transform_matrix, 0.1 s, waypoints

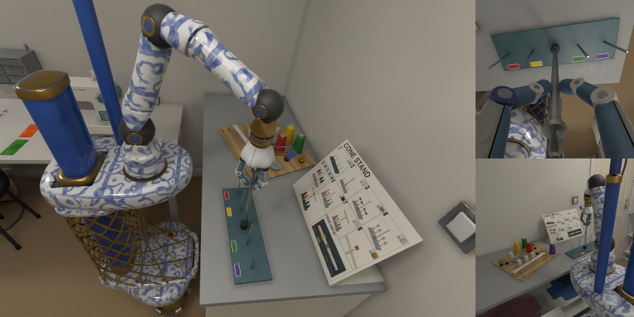R 424 -204 1103, 0 0 -100, -56 -83 0, 12, tips 0 -14 146, 12 7 147, -13 7 146. Base. Camera 286 -667 1603, 13 74 -66, 99 -10 9
matrix: 0.826 -0.564 -0.001 0.424 -0.564 -0.826 0.005 -0.204 -0.003 -0.003 -1.000 1.103; gripper: 0.012; thumb: 0.000 -0.014 0.146; index: 0.012 0.007 0.147; middle: -0.013 0.007 0.146
base: 0.000 0.000 0.000

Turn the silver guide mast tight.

matrix: 0.785 -0.620 0.000 0.423 -0.620 -0.785 0.005 -0.204 -0.003 -0.003 -1.000 1.103; gripper: 0.006; thumb: 0.000 -0.012 0.146; index: 0.010 0.006 0.146; middle: -0.009 0.005 0.146
